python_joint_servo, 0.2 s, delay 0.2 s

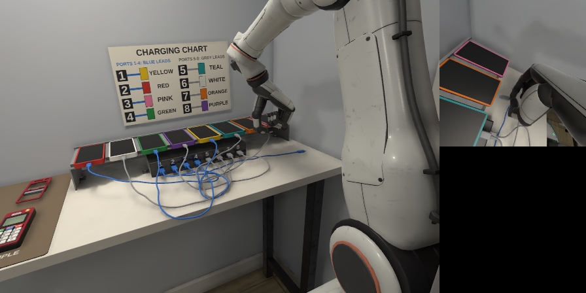R joints 9 12 96 -52 80 78, 610 -175 74, 13 15 -98, -11 -98 -17, 0, tips 20 57 155, 27 73 157, 9 62 98, -14 58 88, -30 57 79. Torso joints 310. Base. Camera -71 268 343, 87 -34 -36, -39 -92 -7
arm.servo_j([0.157, 0.210, 1.671, -0.913, 1.400, 1.353])
arm.gripper.move(0.000)
arm.move_thumb(0.020, 0.057, 0.155)
arm.move_index(0.027, 0.073, 0.157)
arm.move_middle(0.009, 0.062, 0.098)
arm.move_ring(-0.014, 0.058, 0.088)
arm.move_little(-0.030, 0.057, 0.079)
torso.move(0.310)
base.move(0.000, 0.000, 0.000)

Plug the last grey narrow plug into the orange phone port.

arm.servo_j([0.054, 0.280, 1.638, -1.168, 1.578, 1.544])
arm.move_thumb(0.025, 0.062, 0.153)
arm.move_index(0.028, 0.069, 0.155)
arm.move_middle(0.008, 0.062, 0.099)
arm.move_ring(-0.014, 0.059, 0.087)
